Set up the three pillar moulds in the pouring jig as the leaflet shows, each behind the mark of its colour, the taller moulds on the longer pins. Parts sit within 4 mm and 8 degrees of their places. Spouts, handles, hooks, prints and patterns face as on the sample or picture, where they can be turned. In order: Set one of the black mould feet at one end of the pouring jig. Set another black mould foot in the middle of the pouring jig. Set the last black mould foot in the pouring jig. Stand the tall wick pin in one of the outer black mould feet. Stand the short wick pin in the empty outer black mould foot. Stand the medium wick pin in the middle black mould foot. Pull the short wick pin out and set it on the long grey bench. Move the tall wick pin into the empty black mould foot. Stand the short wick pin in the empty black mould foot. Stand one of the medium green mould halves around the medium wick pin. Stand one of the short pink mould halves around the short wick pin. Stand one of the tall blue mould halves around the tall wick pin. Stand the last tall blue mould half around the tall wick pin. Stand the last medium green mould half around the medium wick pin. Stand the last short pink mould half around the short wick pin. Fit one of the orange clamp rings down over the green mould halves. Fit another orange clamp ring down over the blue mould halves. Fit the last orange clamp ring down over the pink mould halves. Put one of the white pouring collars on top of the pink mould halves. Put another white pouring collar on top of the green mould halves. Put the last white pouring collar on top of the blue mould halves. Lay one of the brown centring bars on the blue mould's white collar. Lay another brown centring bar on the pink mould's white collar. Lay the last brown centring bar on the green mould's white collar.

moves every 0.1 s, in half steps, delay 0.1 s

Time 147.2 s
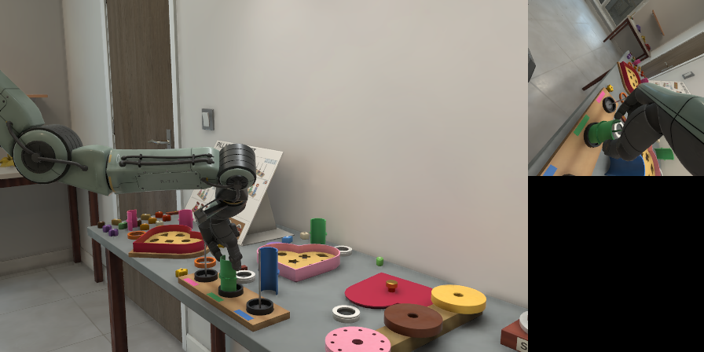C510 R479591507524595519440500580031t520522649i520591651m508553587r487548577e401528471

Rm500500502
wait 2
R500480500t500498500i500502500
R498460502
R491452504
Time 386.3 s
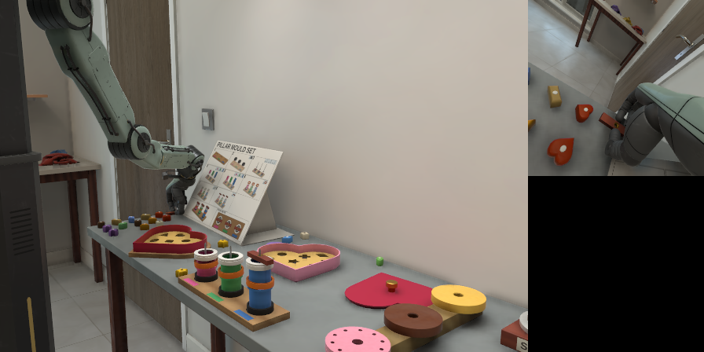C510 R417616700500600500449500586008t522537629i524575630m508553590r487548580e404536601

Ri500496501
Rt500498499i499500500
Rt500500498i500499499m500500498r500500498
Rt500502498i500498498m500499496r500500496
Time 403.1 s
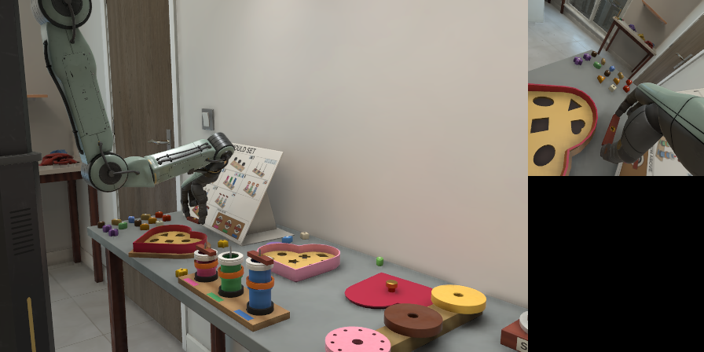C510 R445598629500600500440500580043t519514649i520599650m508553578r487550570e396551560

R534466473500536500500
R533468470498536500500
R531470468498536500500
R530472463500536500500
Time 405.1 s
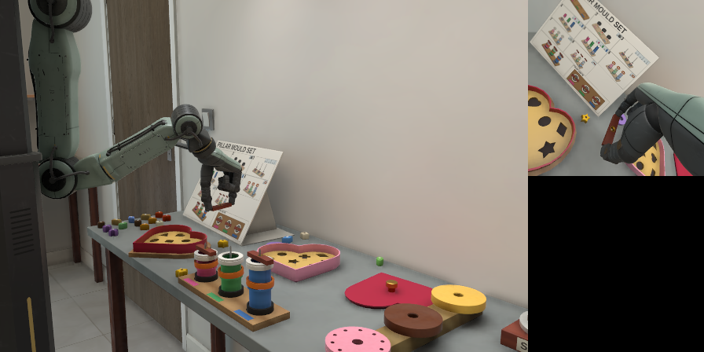C510 R470576579500600501571499571043t519514649i520599650m508553578r487550570e373552550

R508494444498536500500
R508494444498538500500
R509494447498538500500
R507496446498536500500
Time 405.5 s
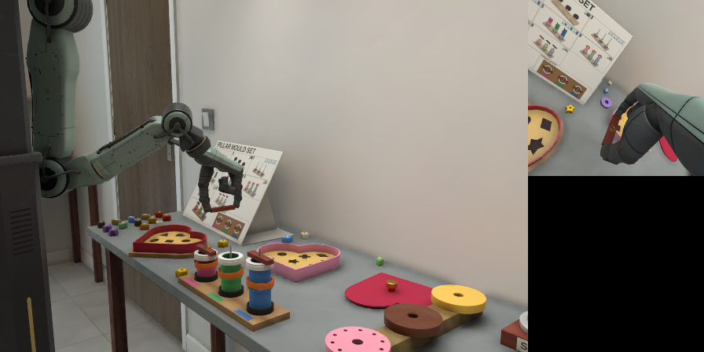C510 R472574566500600501588499547043t520514649i520599650m508553578r487551569e369552551

R508498444500536500500
R507496446500536500500
R507496446498536500500
R508496444498536500500
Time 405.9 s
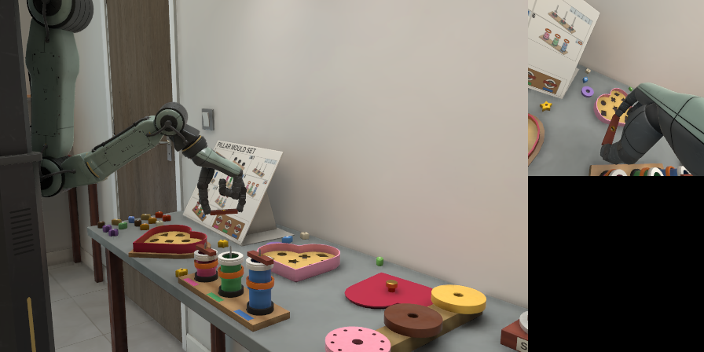C510 R474574554500600502598500521043t520514648i520599650m508553578r487551569e367551552

R507496446498536500500
R507496446498536502500
R507496446498536502500
R508496444498536500500
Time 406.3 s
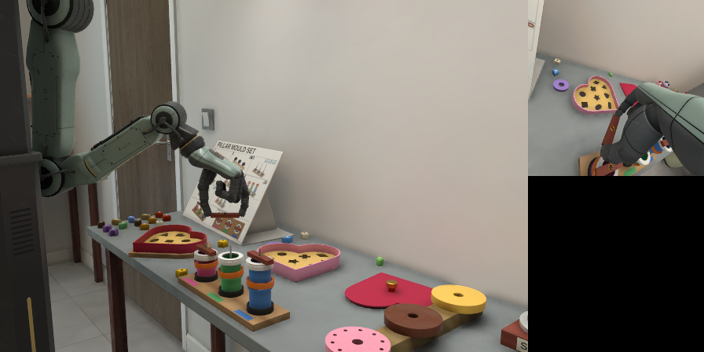C510 R475573542500600501600500493043t520514648i520599650m508553578r487551569e368551553

R508496444498536500500
R507496446498536500500
R507494446498538500500
R507496446500536500500
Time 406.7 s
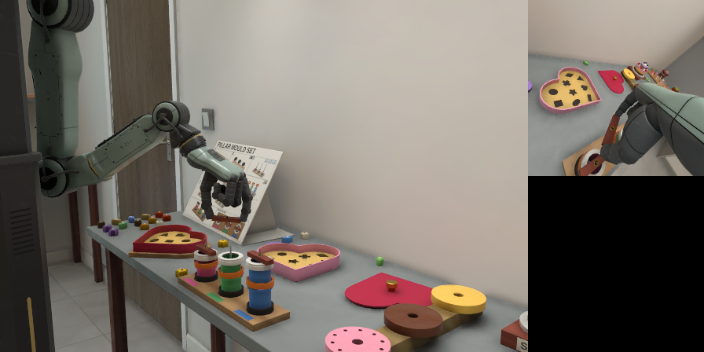C510 R477572529501600501594500465043t520514648i520599650m508553578r487551569e371552553

R507496446500536502500
R508496444498536502500
R508498444498536500500
R508506453498536500500
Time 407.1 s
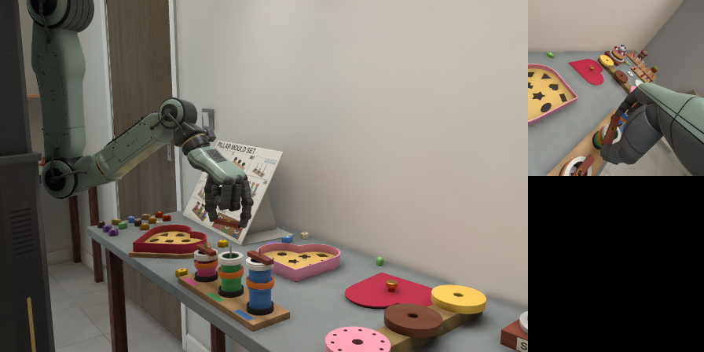C510 R479571517500600501580500440043t520514648i520599650m508553578r487551569e378552551

R506520462498532502500
R503528476498524502500
R500530490500516500500
R500522498500508500500
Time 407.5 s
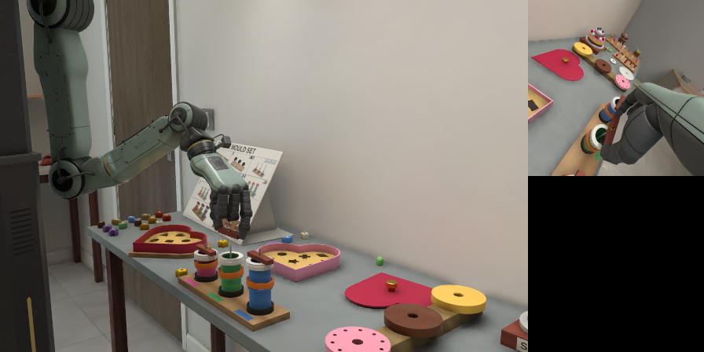C510 R481575508500600500563500422043t520514648i520599650m508553578r487551569e382552550

R500510500498502500500
hold
hold
hold
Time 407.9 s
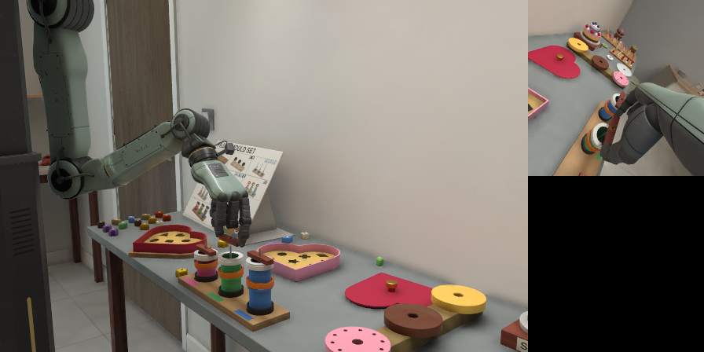C510 R481578508501600500560500420043t520514648i520599650m508553578r487551569e381552550

R500504502498500502500
R500508502497502505500
R498514502
R500520500
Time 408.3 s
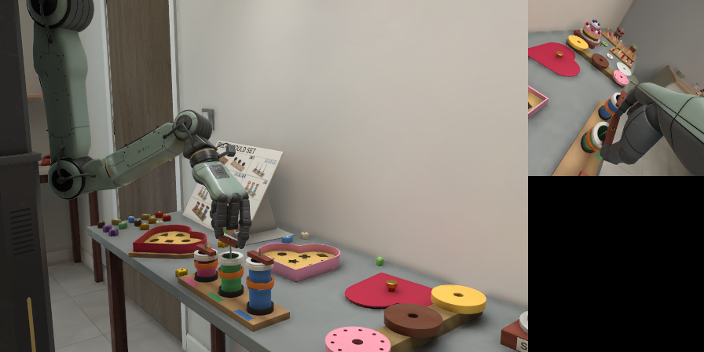C510 R481579508498600498560500420043t520514648i520599650m508553578r487551569e382552550

R500522500
R498520500
R500518500
R500516500
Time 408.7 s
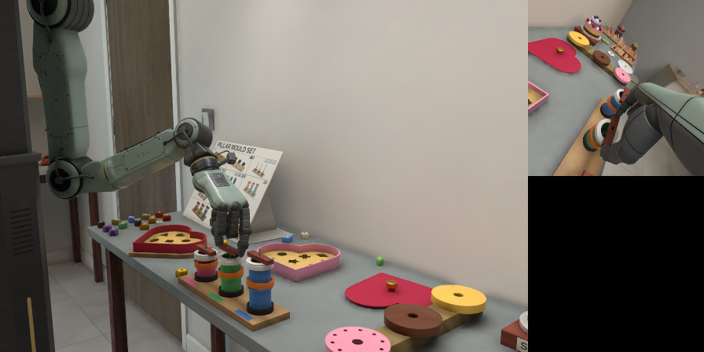C510 R480584508498600498560500420043t520514648i520599650m508553578r487551569e380552551

R500510500
hold
hold
Rt501505500i500495500
Rt500502500i500498500
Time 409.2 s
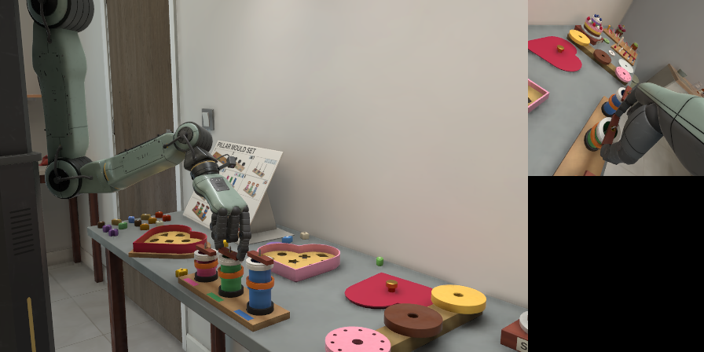C510 R480585508498600498560500420043t520514648i520599650m508553578r487551569e380552551

Rt500499500i500501500
hold
Rt500499500i500501500
Rt500499500i500501500
Rt500497500i500503500
hold
Ri500501500m500499503r500499503
Rm500499506r500498506
Rm500499508r500499507
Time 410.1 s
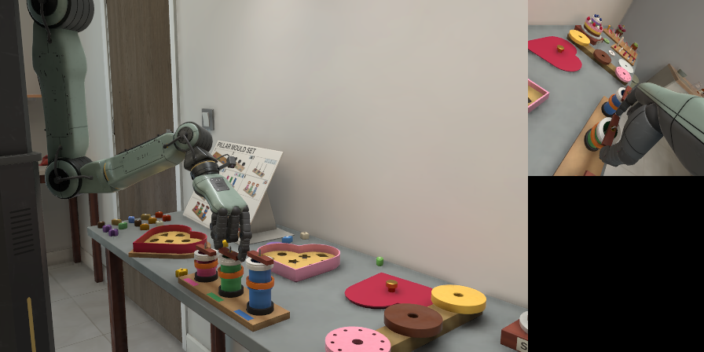C510 R480585508498600498560500420049t520510649i520603650m508553578r487551570e380552551

Rm500500507r500499506
Rm500500505r500499504
Rm500500503r500499503
Rm500500502
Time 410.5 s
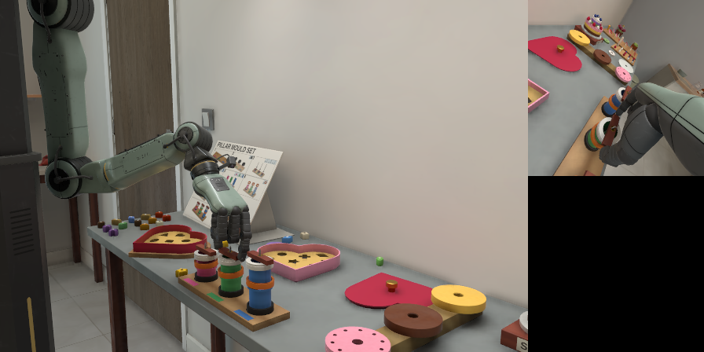C510 R480585508498600498560500420049t520510649i520603650m508552587r487549578e380552551

R500498500t500499500i500501500
R500484500t500495500i500505500
R496468497t500492500i500508500
R482456488t500489500i500510500
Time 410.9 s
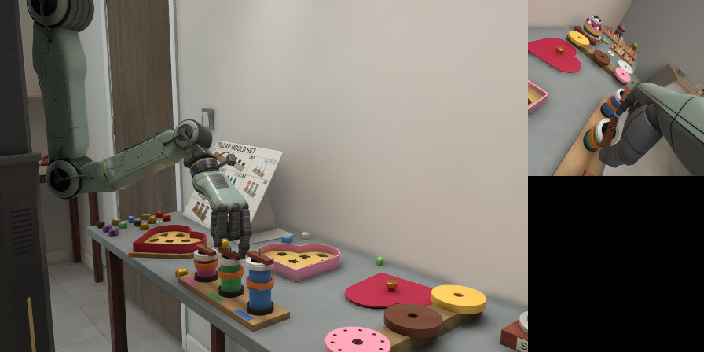C510 R480583508498600498560500420053t520507649i520606650m508552589r487548580e380552551

R466448476t500489500i500511500
R452444465502500498500
R442442457
R440444457
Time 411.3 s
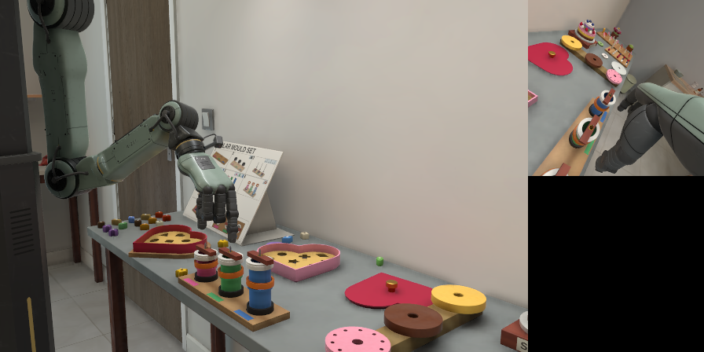C510 R472571502499600500560500420071t520495649i519618650m508552589r487548580e379552551

R445450462500500500500
R459464471
R475476481
R488488491
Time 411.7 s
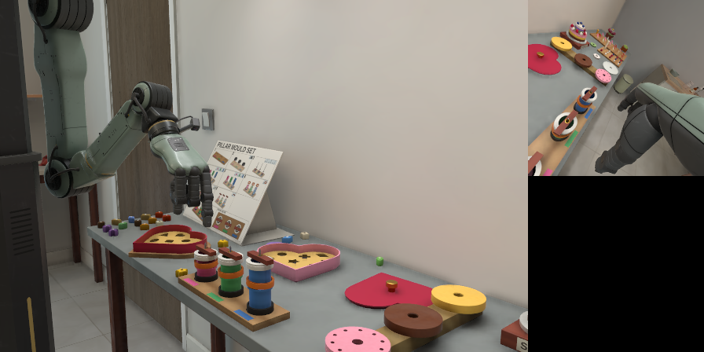C510 R461561494500600500560500420072t520494649i519618650m508552589r487548580e378552552

hold
R500500500500500500500
hold
hold
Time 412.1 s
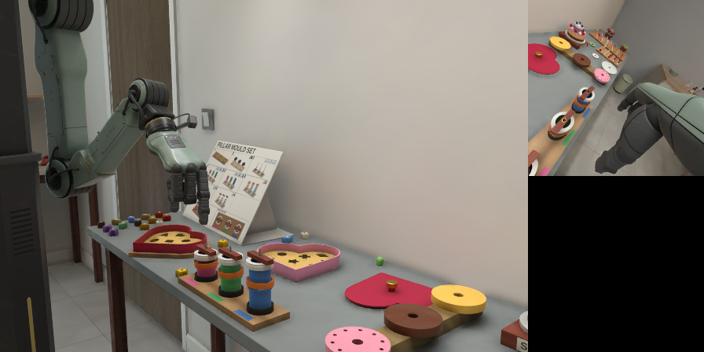C510 R460560493500600500560500420072t520494649i519618650m508552589r487548580e379552552

hold
hold
hold
hold
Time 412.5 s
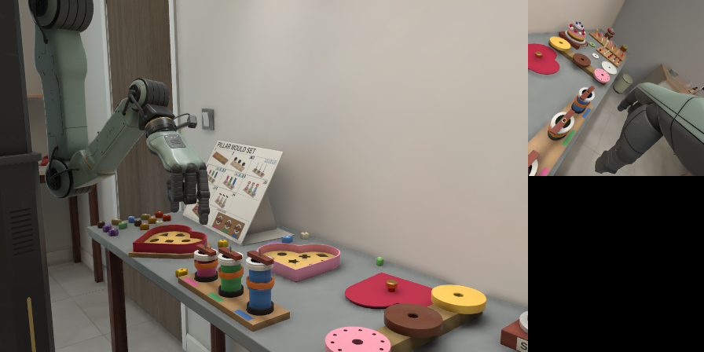C510 R461560493500600500560500420072t520494649i519618650m508552589r487548580e379552552

done
